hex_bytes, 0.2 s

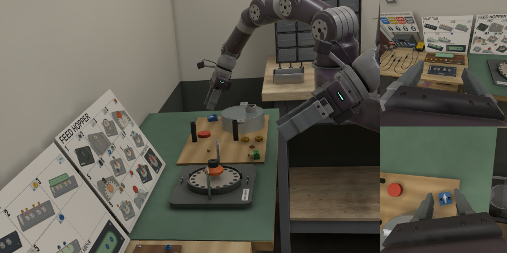R 17 606 1943, -44 90 -4, -10 0 99, 50. L 143 339 907, -87 50 -1, 12 23 97, 94. Base. Camera 678, -3 33 94, 100 10 0

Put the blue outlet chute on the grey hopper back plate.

7BE7FB8AB800800800768800800800800800800000800800800
